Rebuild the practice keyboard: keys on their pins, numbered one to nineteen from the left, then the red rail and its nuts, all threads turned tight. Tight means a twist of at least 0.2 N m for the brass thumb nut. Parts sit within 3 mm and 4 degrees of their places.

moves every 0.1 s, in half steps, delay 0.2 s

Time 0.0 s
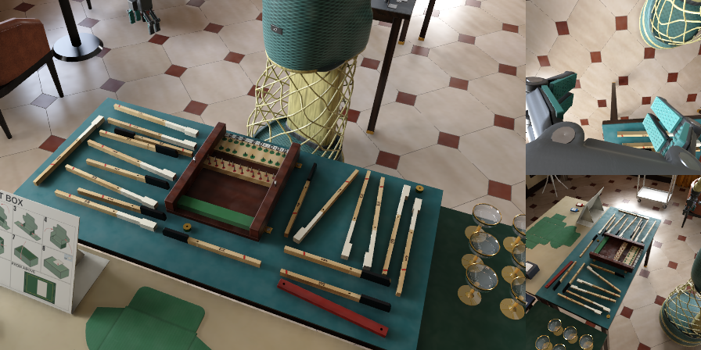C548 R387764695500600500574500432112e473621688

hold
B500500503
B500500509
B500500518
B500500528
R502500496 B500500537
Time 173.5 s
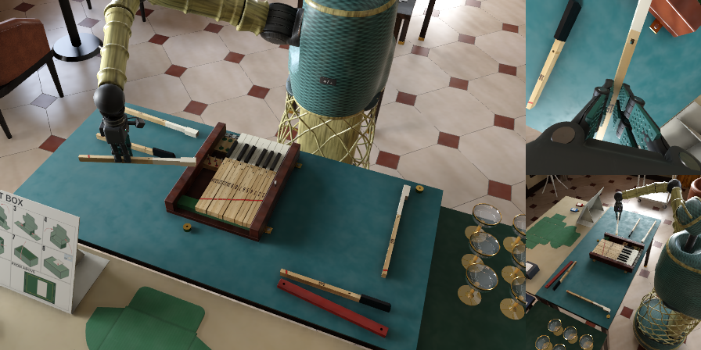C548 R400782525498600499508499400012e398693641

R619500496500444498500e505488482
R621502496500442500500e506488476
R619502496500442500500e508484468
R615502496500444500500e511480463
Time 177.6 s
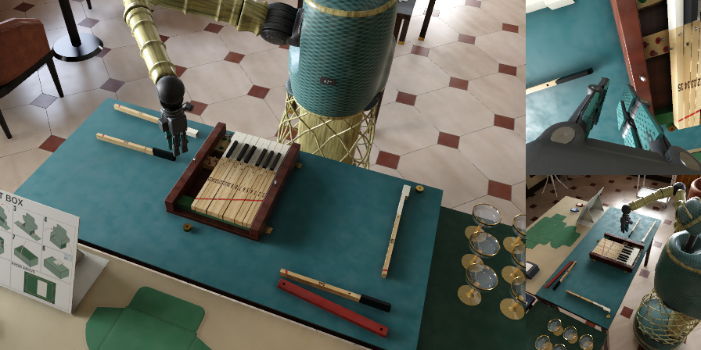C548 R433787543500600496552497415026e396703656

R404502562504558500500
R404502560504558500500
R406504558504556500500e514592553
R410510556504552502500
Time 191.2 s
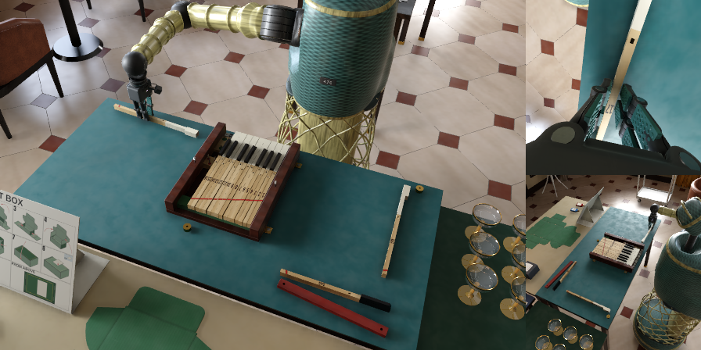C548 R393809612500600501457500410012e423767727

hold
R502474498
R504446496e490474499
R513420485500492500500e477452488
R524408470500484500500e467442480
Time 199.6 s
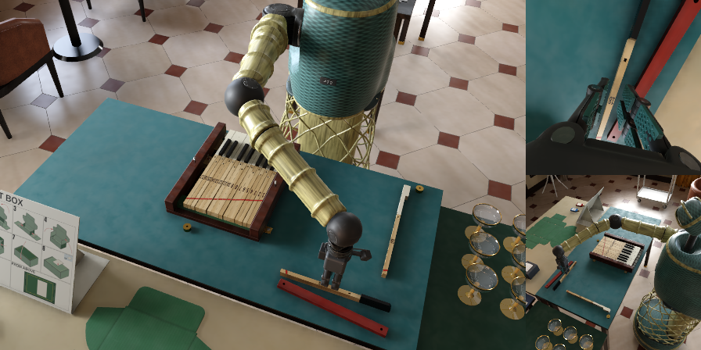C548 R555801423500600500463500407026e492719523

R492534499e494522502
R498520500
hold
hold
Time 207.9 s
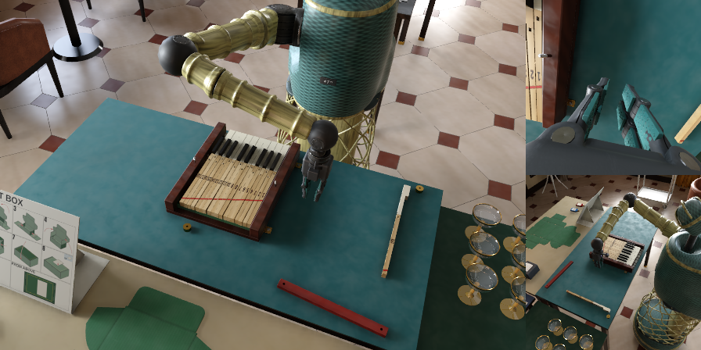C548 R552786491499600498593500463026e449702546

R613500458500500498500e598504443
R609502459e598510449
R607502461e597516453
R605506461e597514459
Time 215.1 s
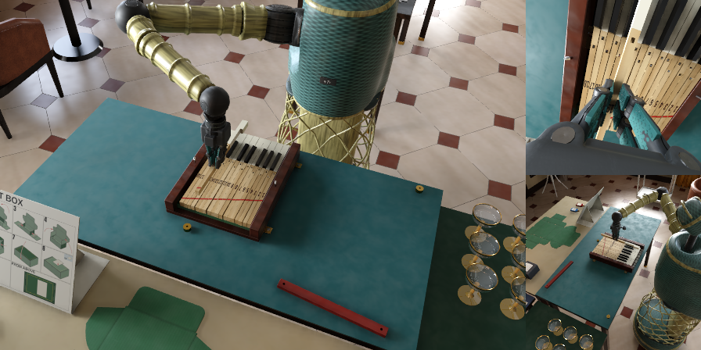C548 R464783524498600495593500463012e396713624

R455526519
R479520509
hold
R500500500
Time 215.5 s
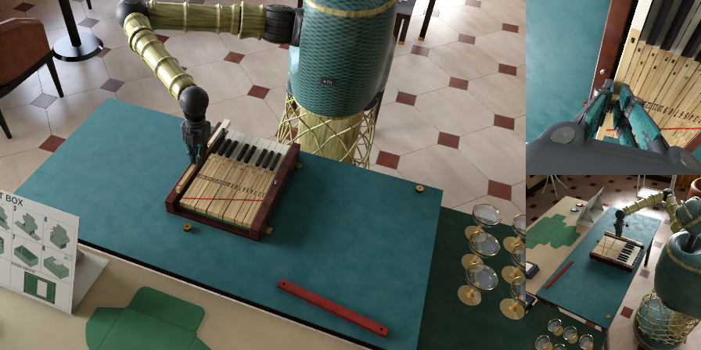C548 R453787529498600495593500463012e394716634

hold
hold
R500504498
R500512496
R502518496
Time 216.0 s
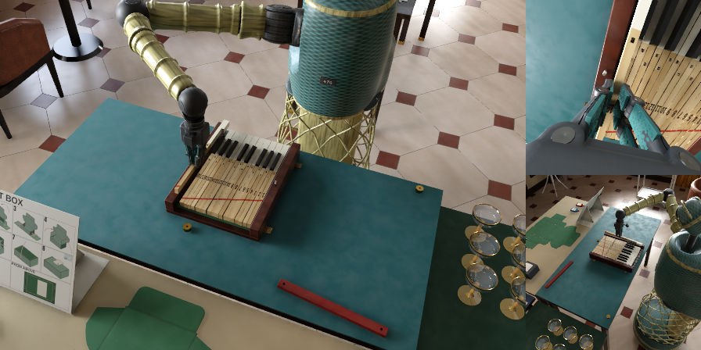C548 R452788529498600495593500463012e394716634

R502522500498500500500
R500522500
R500518500
R502510500
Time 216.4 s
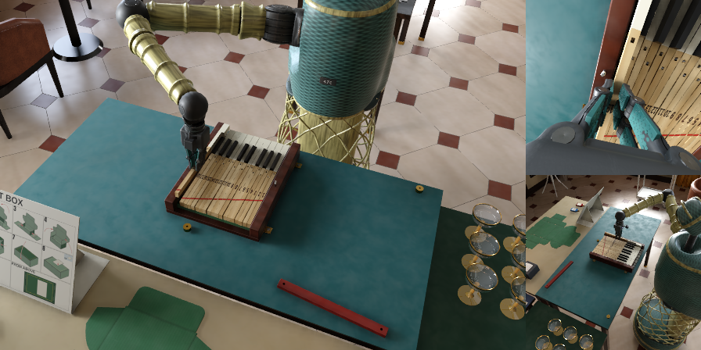C548 R452793528498600494593500463012e394718634

hold
hold
hold
R500506500
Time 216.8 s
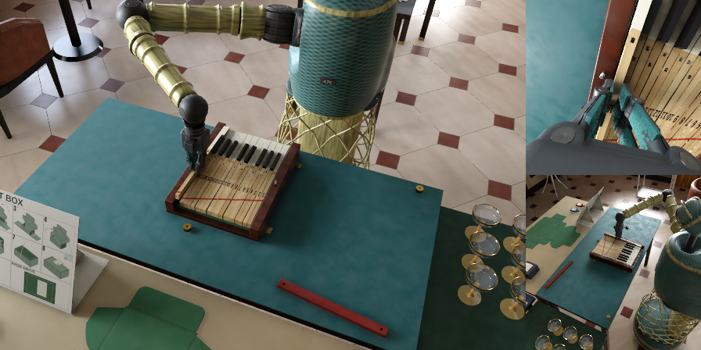C548 R452794528498600494593500463012e394718633

R502514500500500500510
R502510500500500500507
hold
hold
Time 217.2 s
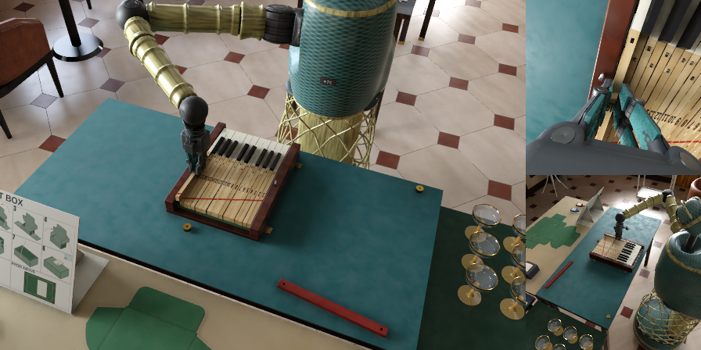C548 R452796528498600494593500463021e394718633

R502498498500498500523
R511490485500494500500e503500480
R524482468502488500500e507492456
R544486443502480500500e515482423
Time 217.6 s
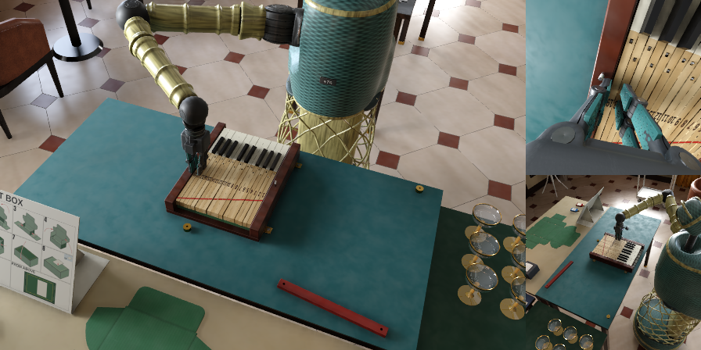C548 R453795527498600494594500465033e394718632

R561492422502472502500e523478395
R572496409502466502500e532476382
R577498401502462500500e543480373
R579500399502462500500e549486375
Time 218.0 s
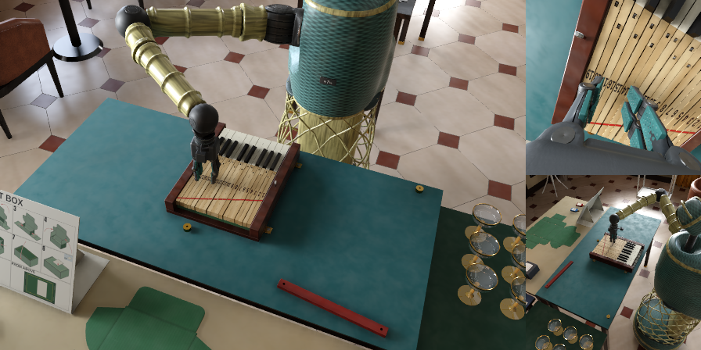C548 R465793512498600496599501484042e399714611

R579498399500462500500e552490383
R577498401500462500500e558496388
R577498401500462502500e564500390
R579500399500462500500e572500391
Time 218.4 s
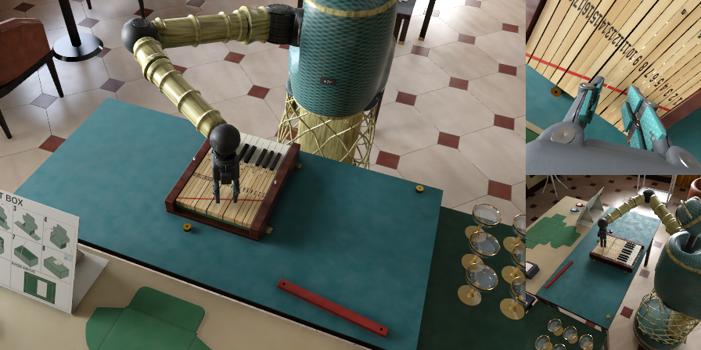C548 R480793493499600497600501509042e408711590

R579500399500462500500e573500401
R577498399500462500500e577506405
R577498401500462500500e580512409
R575498399500462500500e588512410
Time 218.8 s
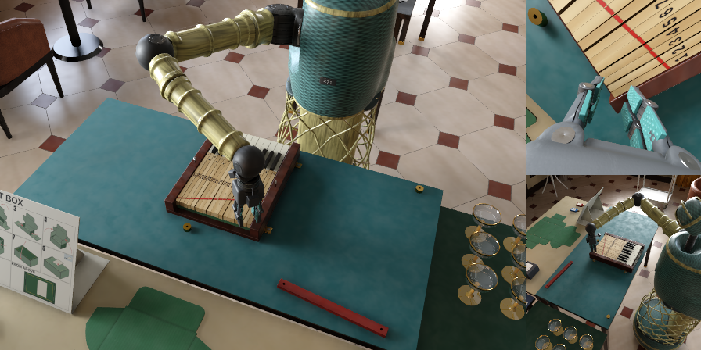C548 R499793468499600499591501540042e428712562

R577500399500462500500e592514416
R575502401500464500500e596516422
R573502405498464500500e597518428
R571504407498464500500e601524433
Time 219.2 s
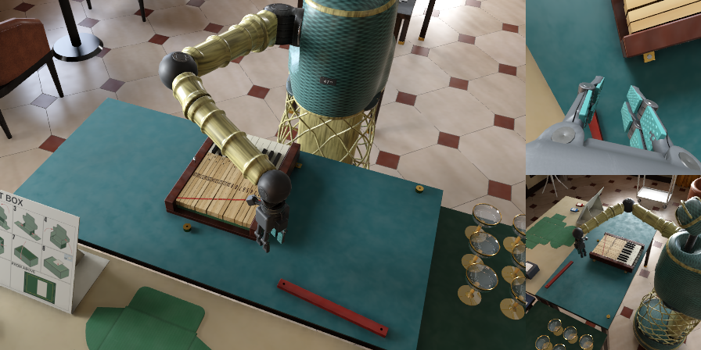C548 R516793446500600500576500564042e449715543

R568506410500466500500e604526439
R566514414500468500500e608528445
R559520422498472500500e603530453
R542530443498480500500e578532469
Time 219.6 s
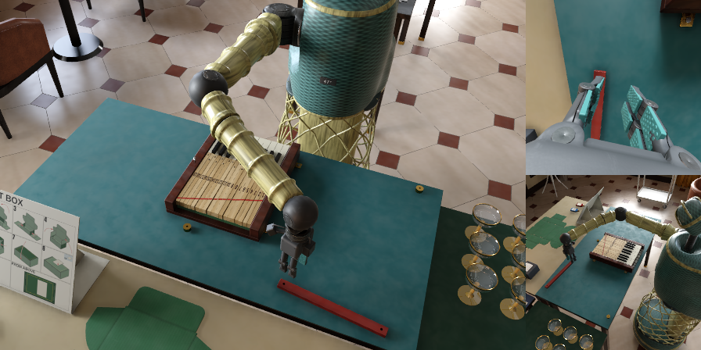C548 R530794429500600501560499580042e466719532

R522534465496486500500e548528479
R507524482e519516493
Re504506498
hold
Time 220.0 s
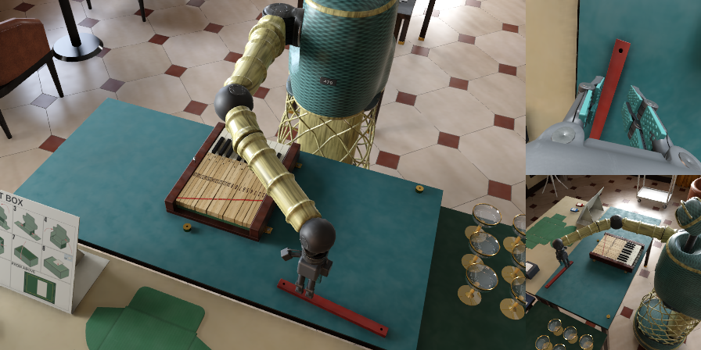C548 R538801419501600501547499588042e485726525

hold
R504522494500500502500
R509542489
R511548491
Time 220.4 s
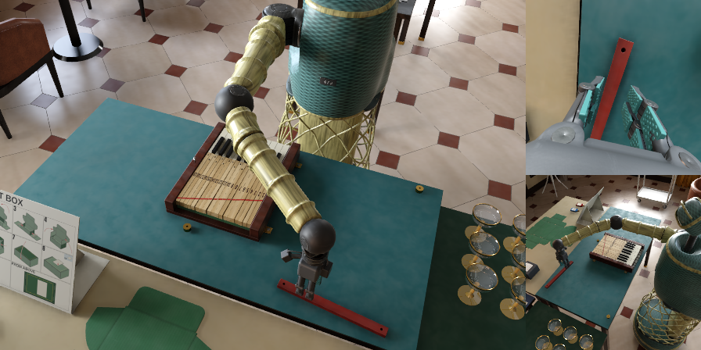C548 R538803418500600500547500588042e486727524

R502538496
R500522502e498518500
R500508500
hold
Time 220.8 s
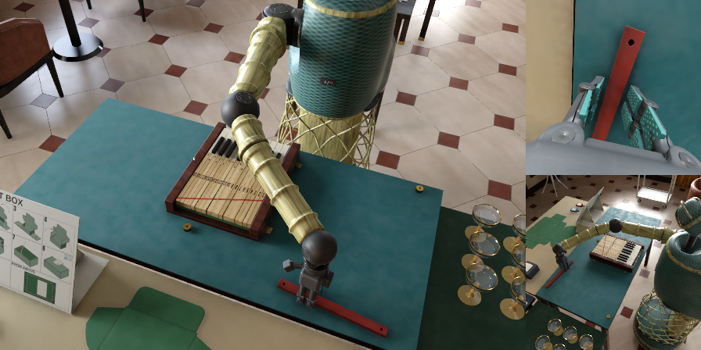C548 R539811417499600500547500588042e489731523

R500498500500500500460
R500498502500500500460
R500498500500500500460
R500500500
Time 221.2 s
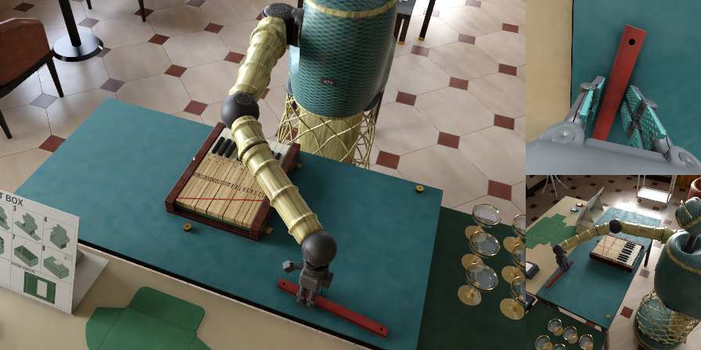C548 R539811417500600500548500588026e489733523

hold
hold
R500476500
R500448504500504500500
R495422516500514500500e471454512
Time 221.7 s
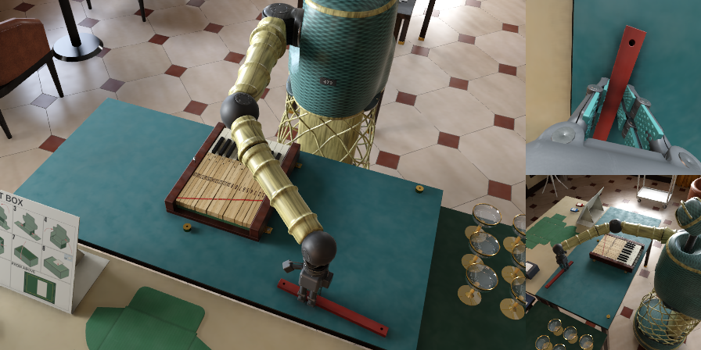C548 R539811417500600500548500588026e489732523

R488412531500526500500e450448521
R479418547500540500500e434446528
R476436560500550498500
R475456566500556498500
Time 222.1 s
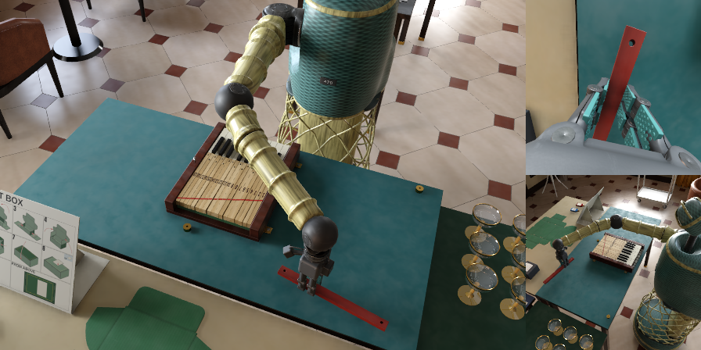C548 R537794421499600499559501580026e479720527

R473468566502556498500e431466535
R473478566502558498500e435472536
R473486568502558500500e437472540
R473490568502556500500e441478538
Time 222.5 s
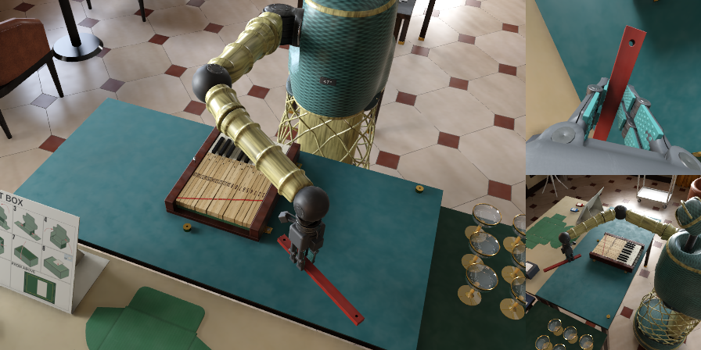C548 R533786433500600499584501555026e467713533

R473492568502558500500e443478540
R473496566500558498500e445480540
R473498566500558498500e447484540
R473500568502558500500e449482543
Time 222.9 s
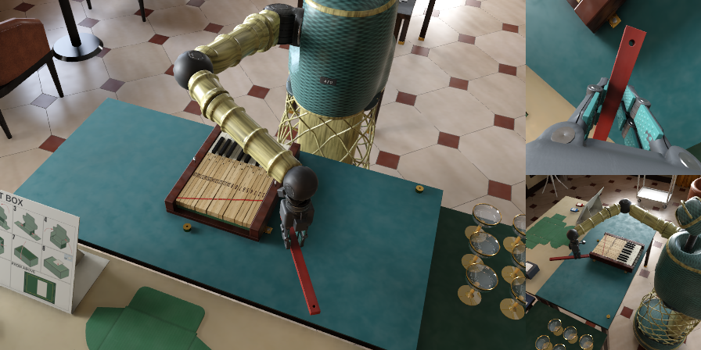C548 R527783448499600499599501514026e454707541

R473500566502556500500e453480543
R475500566500558500500e453482545
R475498566500558500500e455484545
R473498566500556500500e457484545
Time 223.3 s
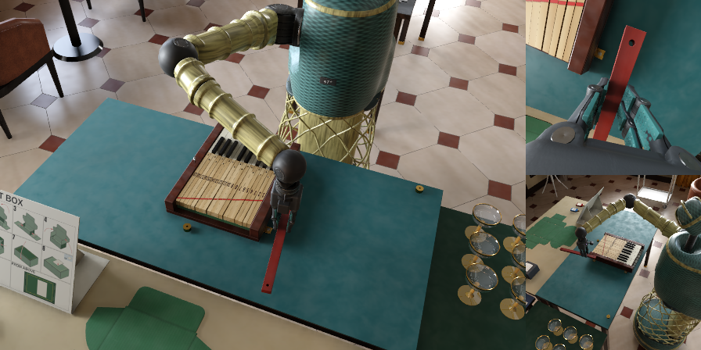C548 R521783462500600500596500471026e443703550

R473500566502558498500e459482547
R475500566502558498500e461482547
R473500566500556500500e461488547
R473500566500556502500e463488548
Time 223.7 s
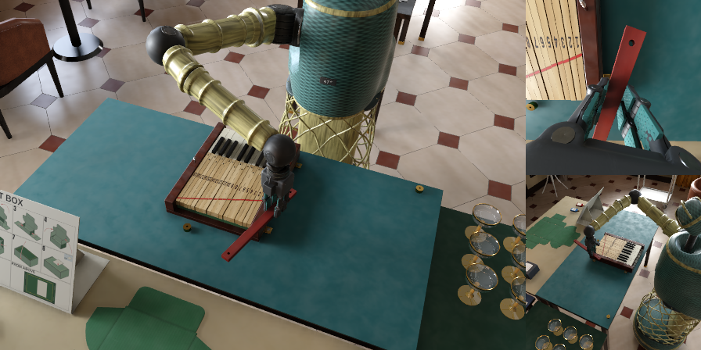C548 R514783478501600500570499429026e431698563

R473500566502556500500e465486550
R475500566502558500500e467486550
R475500566500558500500e466488552
R473502566500556500500e468490552
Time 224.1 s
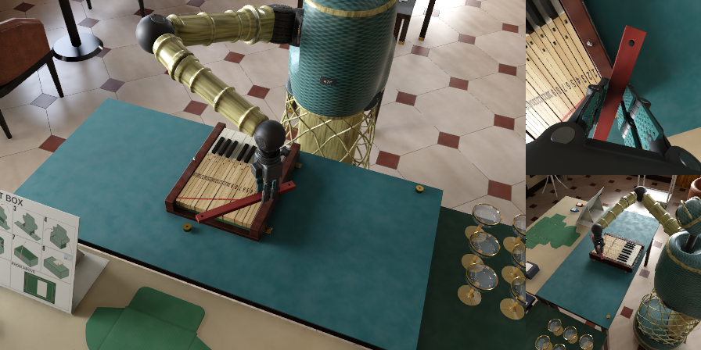C548 R509783491500600500540500408026e424696571

R473502566500556500500e468494554
R475504566502556500500e468496554
R476506562502554500500e472498550
R480508551500544502500e477500541
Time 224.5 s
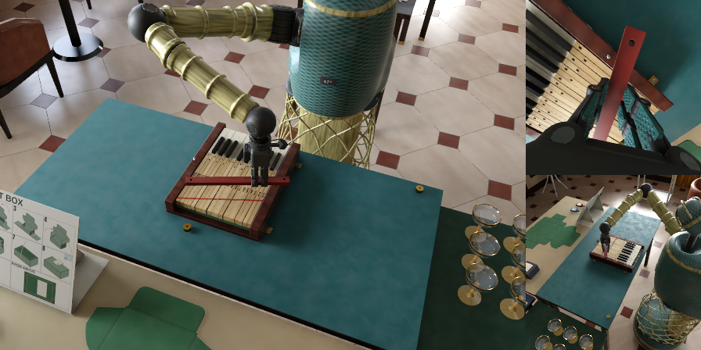C548 R503784505501600499497499400026e417694583

R487512537500532502500
R495508520502516500500
hold
R500500500
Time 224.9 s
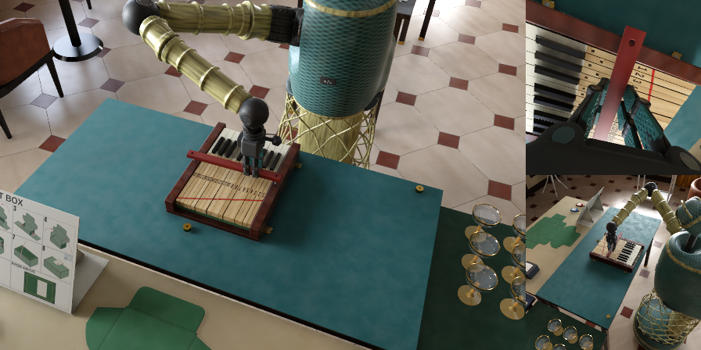C548 R499786517501600499463500407026e411695592

R500500498500500502500
hold
hold
R504500502
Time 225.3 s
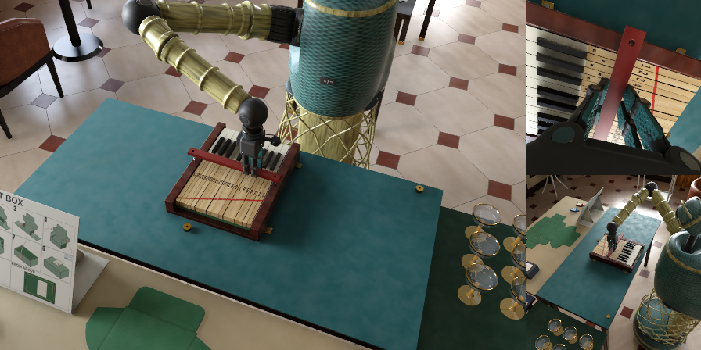C548 R499786517500600500462500407026e411694592

R506504502498498498500
R504506500
R502508500
R502510500
